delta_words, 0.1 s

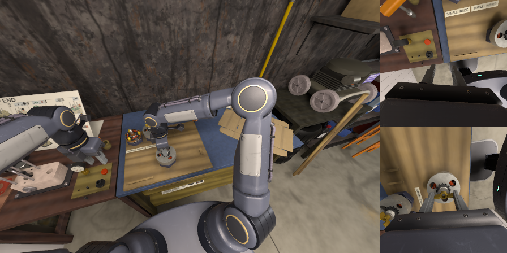R -122 542 345, 0 100 0, 23 0 -97, 46. L -353 462 240, 0 100 0, 100 0 1, 40. Base. Camera 666, 0 74 67, 100 0 0

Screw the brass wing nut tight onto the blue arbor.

R left 1 cw 8 close 6 L right 0 B500500500
